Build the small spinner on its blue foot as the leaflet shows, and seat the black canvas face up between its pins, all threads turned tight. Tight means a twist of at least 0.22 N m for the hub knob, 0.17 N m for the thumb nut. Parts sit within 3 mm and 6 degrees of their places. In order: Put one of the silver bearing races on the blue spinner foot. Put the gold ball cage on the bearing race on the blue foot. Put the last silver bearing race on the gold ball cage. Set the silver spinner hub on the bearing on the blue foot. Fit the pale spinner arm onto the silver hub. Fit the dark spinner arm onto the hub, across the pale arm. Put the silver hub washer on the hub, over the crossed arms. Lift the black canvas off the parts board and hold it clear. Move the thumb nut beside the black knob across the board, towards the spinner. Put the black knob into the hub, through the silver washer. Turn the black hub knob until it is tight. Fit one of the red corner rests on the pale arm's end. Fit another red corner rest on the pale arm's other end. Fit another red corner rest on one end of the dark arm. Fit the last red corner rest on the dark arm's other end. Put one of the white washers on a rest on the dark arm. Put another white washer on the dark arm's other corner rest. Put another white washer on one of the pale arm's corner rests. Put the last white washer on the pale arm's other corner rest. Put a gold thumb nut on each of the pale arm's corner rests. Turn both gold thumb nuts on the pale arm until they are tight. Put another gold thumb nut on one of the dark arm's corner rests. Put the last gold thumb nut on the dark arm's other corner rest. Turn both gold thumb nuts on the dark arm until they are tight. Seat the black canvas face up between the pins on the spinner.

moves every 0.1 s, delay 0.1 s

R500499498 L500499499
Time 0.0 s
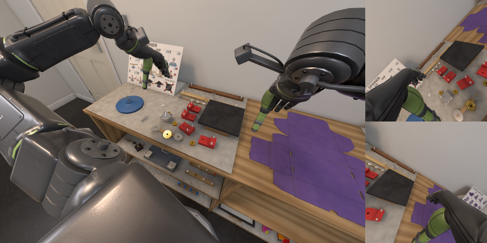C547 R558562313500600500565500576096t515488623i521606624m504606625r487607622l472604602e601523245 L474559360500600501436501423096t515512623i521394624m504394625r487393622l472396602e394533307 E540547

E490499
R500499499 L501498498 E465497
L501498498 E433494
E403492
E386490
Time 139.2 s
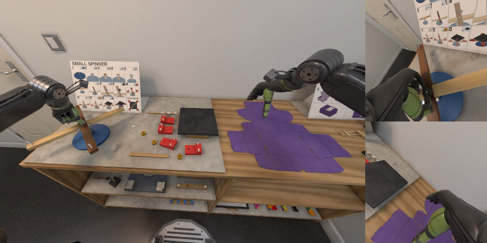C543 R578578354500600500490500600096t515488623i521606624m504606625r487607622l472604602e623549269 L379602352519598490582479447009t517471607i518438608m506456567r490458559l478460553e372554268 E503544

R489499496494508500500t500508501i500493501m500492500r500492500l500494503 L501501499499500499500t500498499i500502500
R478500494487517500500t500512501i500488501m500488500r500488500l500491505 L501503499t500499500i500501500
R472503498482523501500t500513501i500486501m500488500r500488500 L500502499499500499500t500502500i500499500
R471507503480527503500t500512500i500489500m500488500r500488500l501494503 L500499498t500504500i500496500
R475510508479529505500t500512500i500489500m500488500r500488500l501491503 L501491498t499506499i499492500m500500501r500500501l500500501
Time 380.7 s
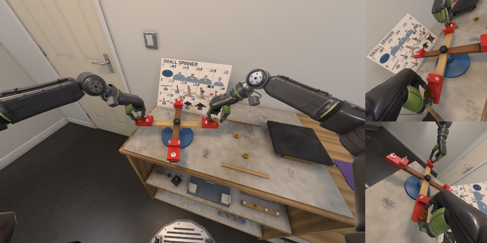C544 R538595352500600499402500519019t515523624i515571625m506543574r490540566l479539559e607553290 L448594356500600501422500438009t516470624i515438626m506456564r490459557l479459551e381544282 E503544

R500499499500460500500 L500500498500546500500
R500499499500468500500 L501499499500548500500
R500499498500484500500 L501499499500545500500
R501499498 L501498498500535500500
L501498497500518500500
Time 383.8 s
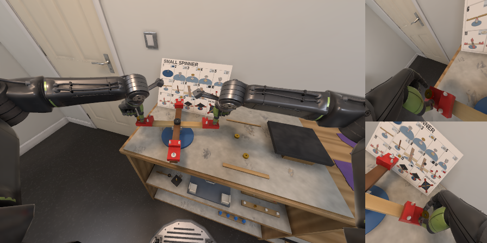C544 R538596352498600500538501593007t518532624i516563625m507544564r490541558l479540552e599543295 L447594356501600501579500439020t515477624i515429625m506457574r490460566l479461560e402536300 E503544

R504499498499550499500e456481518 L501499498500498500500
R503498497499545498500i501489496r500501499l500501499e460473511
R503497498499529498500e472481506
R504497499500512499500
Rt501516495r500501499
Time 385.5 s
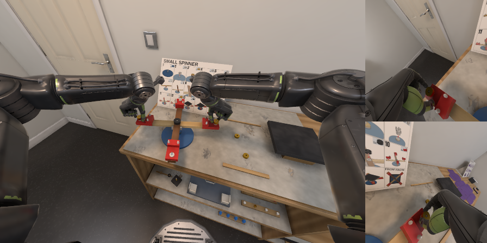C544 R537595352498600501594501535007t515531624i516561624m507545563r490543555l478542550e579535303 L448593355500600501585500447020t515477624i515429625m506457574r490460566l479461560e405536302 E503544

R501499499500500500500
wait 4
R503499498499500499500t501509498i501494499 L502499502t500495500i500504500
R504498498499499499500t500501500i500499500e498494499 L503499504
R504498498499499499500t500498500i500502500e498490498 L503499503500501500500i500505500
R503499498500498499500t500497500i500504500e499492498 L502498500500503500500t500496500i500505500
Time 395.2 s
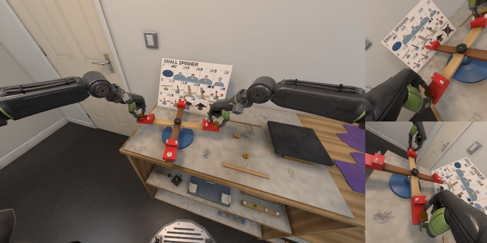C543 R538596348500600500423500564019t515523624i515571625m506543574r490540566l478540559e613540283 L448594360499600501443500418007t513468624i515436625m507456566r491460559l479461553e384540284 E503544

R501500499500463500500 L505499499499541499500i502511497m500499497e510534518
R501500499500461500500e481519519 L504500498499547499500r499499499l500499499e518532524
R501499499501466501500 L504499497499550499500
R501500498501480501500 L504499497499549500500t503484495r499499499l500499499
R501499498 L504498497499542500500
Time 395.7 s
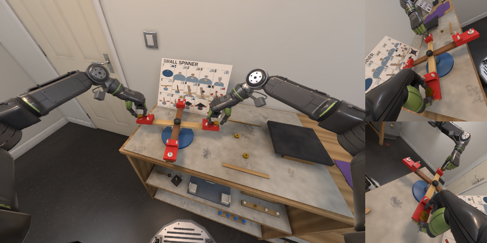C544 R538596348500600499400500501019t515523624i515571625m506543574r490540566l479540559e606554291 L448594360500600501401500485008t517469624i515437625m507455563r490459557l478459551e390552293 E503544

L504498496499524499500
Lt500485495r500498499
hold
hold
hold
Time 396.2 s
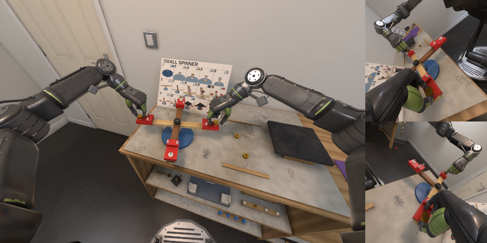C544 R538596348499600500400499495019t515523624i515571625m506543574r490540566l479540559e605554292 L448593359500600502403500524007t518468624i515437625m507455563r490457556l478458551e398554300 E503544

R502500502500501499500t500505500i500495500 Lt499491498i501508498
R503500504 L502499498499499500500t500498500i500502500
R502499502500501500500i500495500 Lt500501500i500498500
R501499500500502501500t500504500i500495500 L502499498499497500500t500503500i500496500
R501499499500508500500i500495500 L502498497500492500500t500505500i500494500m500500501r500501501l500500501
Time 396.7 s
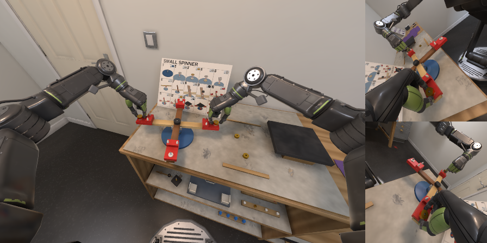C544 R538596349500600500400500496013t516527624i515566625m506543574r490540566l479540559e604554292 L448594359500600501403500523010t518470624i515436626m507455563r490457556l478458551e398554300 E503544

R501499498500516500500t500504500i500499500 L500498496500486500500t499506500m500501505r500502504l500501504
R501499498500527500500t500499500i500498499 L499498495500474500500t498506500i500497500m499501506l501503504e479498483
R501499499500537500500t501505499i501492498m500500499r500500499 L499498495500464500500t498503500m499500506r500501506l500501504e474496477
R501498499500541500500t502511497i502485496m500500497r500500497l500500497 L500498496500461500500i500499500m500500506l500500502e476495476
R502499498500541500500t501515495i502482494 L500499498500462500500m500500505r500500504l500500502e482492480
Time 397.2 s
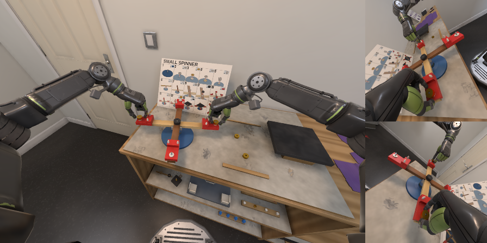C544 R538596349500600499406500535010t515530624i515565626m506543574r490540566l479540559e610552287 L448593358500600500401500485020t516478624i515430626m506456569r490459560l478461555e389553292 E503544

R503499499501540500500t501512496m500500497r500500497 L501498499500462499500m500501503
R504499500501540500500i502483494m500500497r500500497l501501498 L501498499500462499500m500500502r500500502l501500502
R504499500500541500500t500510497i503483495m500500497r500500497l501501498 L502498499500462500500r500500502
R504500500500542500500m500500497r500500497l501501498 L502499499500460500500l501500502
R505499500500543499500m500500497r500500497l500500498 L502499499500459500500r500501501
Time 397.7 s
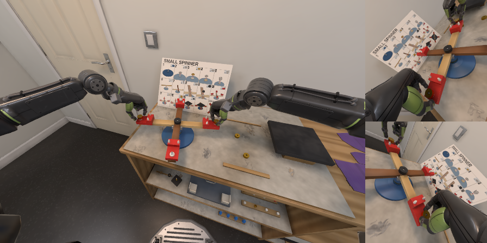C544 R538595349499600500456500590005t517533623i515564625m507543569r490540561l479540555e613544284 L448593358500600500436500424020t516478624i515429626m506457574r490459565l479460558e382548284 E503544

R505499499500546499500 L502498499500458500500e508500510
R505499499500550499500m500500497r500501498l500500498 L502498499500454500500l500501501
R505499500499554499500 L501499499500449500500
R505499500499555499500t497513496m500500497r499501498l500501498e457494528 L501498500500448501500
R505499499499554498500e455488524 L502499500500448501500e535490531
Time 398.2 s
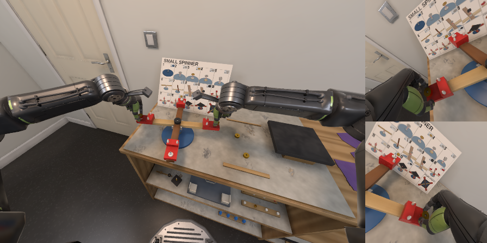C544 R538595349498600500541501591007t518531624i516562625m507544565r491541558l479541552e599541295 L449593358501600500514500401020t516478624i515429626m506456574r490460566l479461559e388546290 E503544

R504499498499551498500e456478517 L502499499500447501500
R503499497499542498500i501488496m500502499r500502499e460474510 L501499498499449500500e540489527
R503498497500525499500e475480504 L501499498499453500500e539479520
R503497498500509499500 L501498498500460501500e535475514
L502497498500477501500
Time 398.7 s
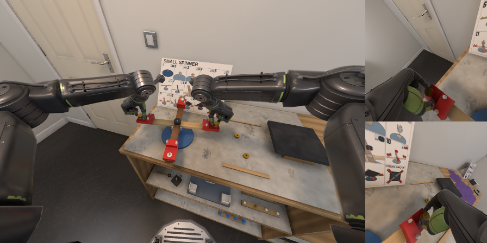C544 R538596349499600501593501536007t515530624i516560625m507545562r490542556l478542551e580532302 L449593358501600501588499453020t516478624i515429626m506456574r490460566l479461560e407540304 E503544

hold
hold
L500499499500500500500
R501499499500500500500t501516495i502489496
hold
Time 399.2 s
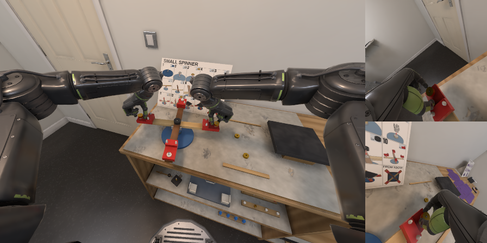C544 R538596349499600501594500534008t515530624i516560625m507545562r490543556l478542551e579531302 L448593358500600501596500472020t516478624i515429626m506456574r490460566l479461560e412536306 E503544

hold
hold
R501499499500500500500
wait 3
R502499498499499499500t501514496i501490497 L501499502500503500500t500498500i500503500
R504499497t500506499i500495499e498494499 L501499504500505500500t500495500i500505500e502495500
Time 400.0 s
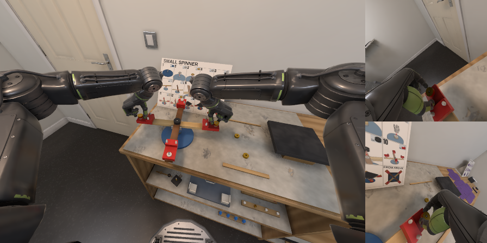C544 R537596349499600501594501534007t515531624i516560625m507545562r490543556l478542551e579532302 L448593358500600501596500471020t516478624i515429626m506456574r490460566l479461560e412536306 E503544

R504499498499499499500t500499500i500501500e498491498 L501500503500504500500i500506500e503492499
R503499498500498500500t499498500i500503500e498493498 L501499500500504500500t499496500i500506500e501493499
R502499497500492500500t499497500i500505500e504495497 L501498499500509500500t499496500i500506500e496496497
R500499496500484500500t499495499i500509500m500500502r500498502l500499502 L501498499500516500500t500496500i500502500
R500499496500471500500t499494499m500497505r500498506l500498505 L501499499501529500500t500496500i500501499
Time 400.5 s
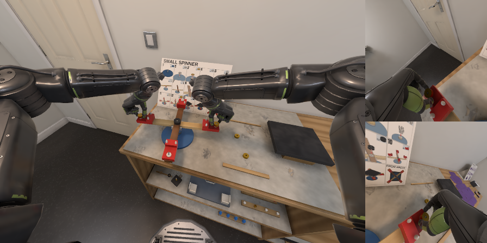C544 R538596348500600500590500543014t516526625i516564625m507545562r490543556l478542551e579528301 L448593359500600500591500458011t515472624i515435626m507456574r490460566l479461560e411533304 E503544

R499499496500459500500t499495500i499505500m500500507r500500505l500499504 L501499498501541500500t500497499i501508498
R499498497500451500500t500499500m500500506r500500503 L501498498500550500500t500492498i502514496m500500497r500499498l500499498
R500498498500446501500m500500506r500500502l500500502 L501499499500556500500t500487496i503520494r500500497l501500497
R501498499500446501500t500502500r500500502 L502499499500555500500t501486496m500500497r500500497l501499497
R501499499501449500500m499499503r500500502e537511475 L502499498500552500500m500500497r500500497l501499497
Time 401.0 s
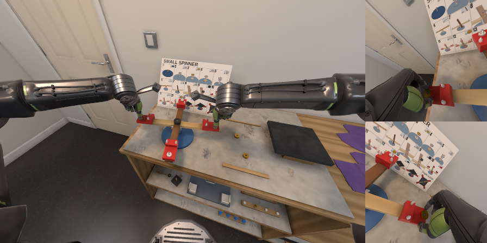C544 R538596348500600499527501596021t515522624i515571625m507544572r490541562l478540556e597530293 L448594360500600500527500404009t515470624i515437626m507456572r490460564l479461557e394536294 E503544

R501499500501454501500r500500502l501500502 L502499499500547500500t502485495m500500497r500500497
R501499500500459501500m500500501r500500502 L501498499501542499500m500500497r500500497l500500498
R501499500500462501500r500500502 L501499499501540499500m500500497r500500497l500500498e492507492
R502499500500462501500l500500501 L501499500500539500500
R502499500500463500500r500499501l500499501 L501498500500538500500i503516495m500500497r500499497l500499498
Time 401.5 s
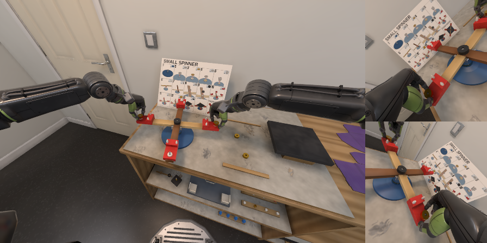C543 R537596348500600499448500586019t515522624i515571625m506543574r490541565l479540559e611535283 L448594360500600500447500415009t515471624i515438625m507456567r490460559l479460554e383542284 E503544

R501499500501463500500r500499501e502525504 L501498499501538500500e504519509
R500499499501461500500e498539510 L501499499501540500500m500500497l500499498e510528516
R500500499500457500500e490546517 L501500498500544500500e518531522
R501500499500454500500e480539521 L501500498500547500500m500499498r500499499l500499499
R501500499500454500500 L501499499500547500500
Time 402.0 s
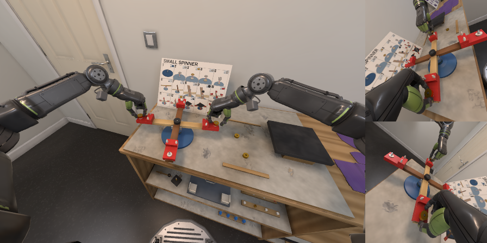C544 R538596348500600499404500528019t515522624i515571625m507543574r490540566l478539560e611551286 L448593360500600500403500475009t515471624i516438626m507456563r490459557l478459551e387553290 E503544

R500498499501459500500 L501497499501542500500
R499498498501475500500 L500499498500526501500r499499499
R500498498500491500500 L500498498500509501500
hold
L500498498
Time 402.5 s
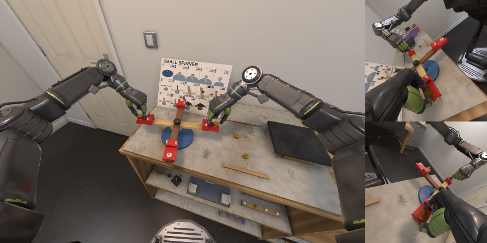C544 R538596347500600499402500480019t515522624i515571625m507543574r490540566l478539560e601558294 L449594359501600500403501524009t516471624i516438626m507455563r490458556l478458551e398555300 E503544

hold
hold
hold
hold
R501499499t500504500i500496500 Lt501488497i501512496
R502500500501501500500 L500498499500498500500t500496499i500504499
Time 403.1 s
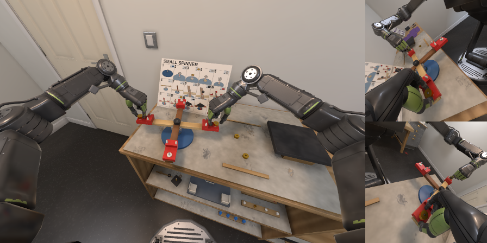C544 R538596348500600499402500480019t515522624i515571625m507543574r490540566l478539560e600558295 L448594359500600500403500524009t516471624i516438626m507455563r490458556l478458551e398555300 E503544

Rt500504500i500496500 L500498498500492500500t500501500i500499500
R501499499500503500500t500503500i500496500 L500499498500484500500t500503500i500497500
R500499499500509500500t500503500i500496500 L499499498501472500500t501505500i500495500
R500499499500516500500t500503500i500498500 L499499498501462500500t501507500i500491499m500501505r500500503l500502504
R501499498500526500500t500503500i500501500e517495487 L500498497500457500500t500504500i500494499m500501506r500501504l500501503
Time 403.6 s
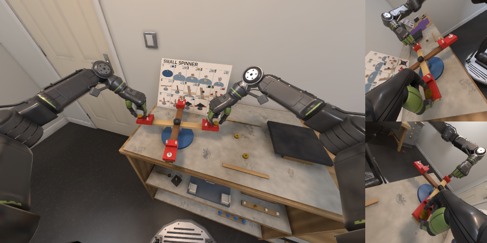C544 R538597348500600500401500487012t515528624i515566625m507543574r490540566l478539560e602558293 L448594359500600500400500499014t515474624i516435626m507455563r490458556l478458551e392556295 E503544

R502499499500535500500t500504500 L501498498500455500500t500501500m500500506r500502507l501502505e479491477
R502499499500540500500i501494499 L501498499500455499500i499500500m499500506r500500504l500500503
R501498499500541501500t501507498i502486497m500500497r500500497l501501498e516486484 L501498499500458499500m499501505r500500504l500500503
R500499499500542501500t501512496i502482495 L501500499500460500500m500501504l500500502
R502499499500542500500i502483495m500500497r500500497l501500497 L501498500500461500500m500500502r500500502
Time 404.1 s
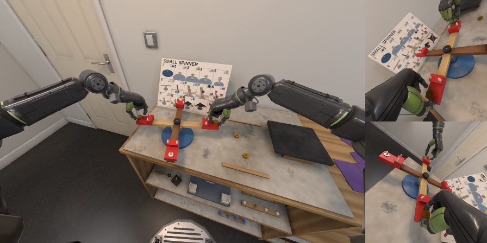C543 R538596348500600499413500549007t515532624i516566626m507543573r490540565l479539559e612553285 L448594359500600500432500426020t516478624i515429625m506456572r490459563l478460557e382551285 E503544

R503500499500541500500t501512496i502483495m500500497r500500497l500500498e500484498 L501499499500461500500i500501500r500500502l501500501
R503499499500542500500m500500497r500500497l500500498 L502499499500460500500l501500501
R504499499500545499500m500500497r500500497l500500498 L502498499500457500500r500501501
R504499500500548499500m500500497r500500497l501501498e479489519 L501498500500455500500l500501501
R505500500500552499500e472489524 L501499500500452500500
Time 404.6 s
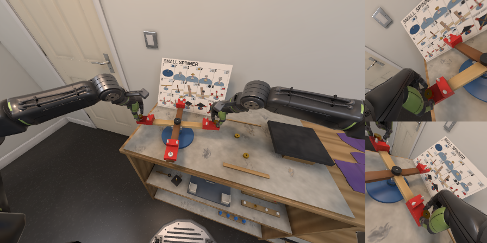C543 R537596348499600500472500596006t517533623i516565626m507544568r490540561l479540555e611545285 L448593359501600500501500400020t516477624i515429625m506457574r490459566l479460559e386548289 E503544

R505499500500556499500t498512496m500500497r500501497l500501498e462490529 L501499499500448501500
R505499499499558499500e456493530 L502498498500450501500
R504499499499559499500e453493528 L502498498500455501500l501500500e536493524
R504499498499555498500t497514496i502486495m500501498r499501499l500501498e453484521 L502499498499471500500e524490515
R503498497499548498500e455474514 L501498499500488500500
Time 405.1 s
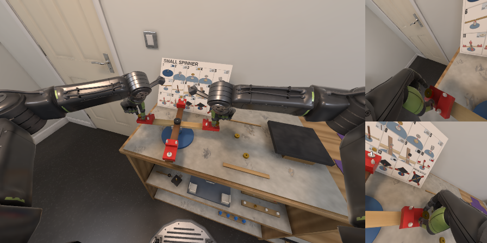C544 R537596348498600500567501574007t518531624i516562625m507544564r491541557l479541552e592540299 L448593359501600501579500438020t516477624i515429625m506457574r490460566l478461559e403545302 E503544

R503497497499531498500e470481507 Le504495501
R503497498500513499500i502488496r500502499 L501499498
hold
hold
Ri501490497
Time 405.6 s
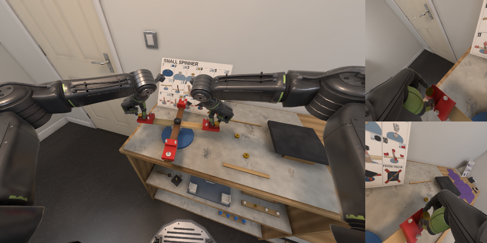C544 R538596348499600501594501535008t515530624i517560625m507545563r490543556l478542551e580533302 L448593359501600501585500447020t516477624i515429625m506457574r490460566l479461559e406542304 E503544

hold
R501499499500500500500
Rt501517495
Rt502518494
hold
R501499499500500500500t502516495
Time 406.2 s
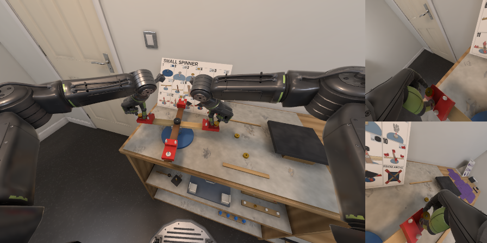C544 R537596348498600502594501535007t514531624i517561625m507545563r490543556l478542551e580533302 L448593359501600501585500447020t516477624i515429625m506457574r490460566l479461559e405543304 E503544

hold
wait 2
R503499498499500499500t502513496i501491497 L502500501t499496500i500504500
R504499497498499499500t501505499i500497499e498494499 L503500503500501500500
R504499497498499499500t500499500i500501500e497491498 L502500502t500496500i500505500
R503499497499498499500t499498500i500503500e498492498 L501499500500502500500t500496500i500505500
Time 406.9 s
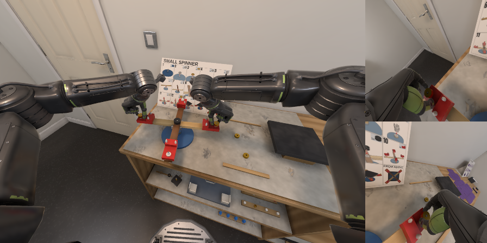C544 R538596348499600501594501535008t516530624i517561625m507545563r490543556l478542551e580532302 L449593360501600501584500446016t515475624i515431625m506457574r490460566l479461559e406543304 E503544

R502498497500492499500t499497499i500505500e503494497 L501499499500508501500i500505500
R500498497500484500500t498495499i499508500m500499505r500499502l500499501 L502498499500516501500t500496500i500505500
R500498496499472500500t499495500m500499506r500498506l501498505 L501498499500527500500t500498499i500504499
R499498496500460500500t499496500m499500507r500499505l500499504 L501498499500538499500t500493498i501509497m500500498r500500498l500500498
R499497497500452500500t500499500i499502500m499500506r500499503l500499503 L500499498500547499500t501488496i502513495m500500497r500500497e466503474
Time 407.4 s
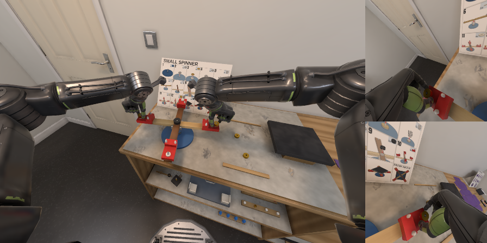C544 R538596347500600500582500557018t515523624i516569625m507544567r490542558l478541552e584529299 L449594360500600500569500428011t515471624i515435626m506457574r490460566l479461559e401543301 E503544

R500498498500447500500m500500505r500498504l501498503 L500499498500551500500t501490497i502510497m500500497l501500497
R501499499500447501500l501498503 L501498499501551500500t500489497i502511497m500500497r500500497
R501500500500449501500m500500502 L501499499500550499500t499487496i502513496m500500497r500500497l501499498
R501499500501453501500r500500502l500500501e530512478 L501499500500546499500m500500497l501499498
R501499500501457501500l500501501 L500499500501541499500t500486496m500500497r500500497l500500498
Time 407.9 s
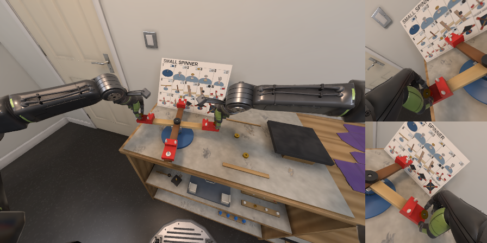C543 R537595347500600499501501600020t514522624i515571625m506543574r490539564l479538558e605533288 L449594360500600500484500401009t516470624i516437625m506456569r490460562l479461556e385547288 E503544

R501499500500460500500r500501501 L500499499501539500500i502514496m500500497l500500498
R501499500500462500500r500501501l500501501 L500499499501538500500t500489497i502512496m500500497r500499497l500500498
R501499500500463501500 L500498500500537500500t500490498i502510497m500500497l500499498
R500499500500463501500 L500498499500536500500t500492498i502509497r500499498
R500499500501460500500e497531510 L501499499500538500500t499495499i501506499m500499498r500499499l500499499e515519519
